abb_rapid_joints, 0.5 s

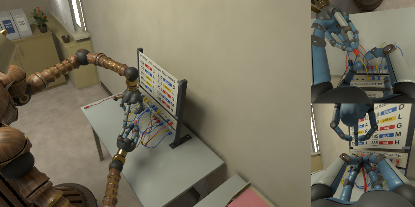R joints 62 56 -121 115 84 34 94, 666 4 1024, 67 67 31, 66 -35 -67, 3, tips 0 -11 177, 11 0 177, 0 11 177, -12 0 177. L joints 32 96 -86 96 102 -91 26, 677 55 1090, -7 -8 -99, -77 64 0, 19, tips 0 19 162, 131 0 169, -1 -19 162, -133 0 168. Torso joints 321. Base. Camera 374 -921 2049, 33 68 -65, 91 -42 2
T_ROB_R: MoveAbsJ [61.6,56.4,-121.0,114.9,84.5,34.3,94.4], vmax, fine, tool0;
T_ROB_R: g_MoveTo 2.6;
T_ROB_R: Set_thumb [0.0,-11.2,176.6];
T_ROB_R: Set_index [11.3,-0.2,177.1];
T_ROB_R: Set_middle [-0.3,11.0,177.1];
T_ROB_R: Set_ring [-11.9,-0.3,177.3];
T_ROB_L: MoveAbsJ [31.5,95.8,-86.0,96.3,101.8,-90.6,25.7], vmax, fine, tool0;
T_ROB_L: g_MoveTo 18.8;
T_ROB_L: Set_thumb [0.0,19.3,161.8];
T_ROB_L: Set_index [131.1,0.0,168.8];
T_ROB_L: Set_middle [-0.5,-19.1,161.5];
T_ROB_L: Set_ring [-132.7,-0.1,168.0];
Set_torso [320.5];
Set_base [0.0,0.0,0.0];

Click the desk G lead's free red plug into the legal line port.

T_ROB_R: MoveAbsJ [58.8,49.9,-114.5,117.3,113.2,35.3,62.6], vmax, fine, tool0;
T_ROB_R: g_MoveTo 0.0;
T_ROB_R: Set_thumb [0.0,-4.6,172.6];
T_ROB_R: Set_index [-2.6,-0.3,169.1];
T_ROB_R: Set_middle [-0.3,-3.0,169.1];
T_ROB_R: Set_ring [2.1,-0.3,169.3];
T_ROB_L: MoveAbsJ [47.6,96.9,-85.8,109.2,101.7,-89.4,43.3], vmax, fine, tool0;
T_ROB_L: g_MoveTo 20.9;
T_ROB_L: Set_thumb [0.0,20.1,162.6];
T_ROB_L: Set_index [145.4,0.0,157.8];
T_ROB_L: Set_middle [0.0,-20.5,163.0];
T_ROB_L: Set_ring [-145.0,-0.1,158.0];
Set_torso [322.6];
Set_base [-0.1,0.0,0.0];
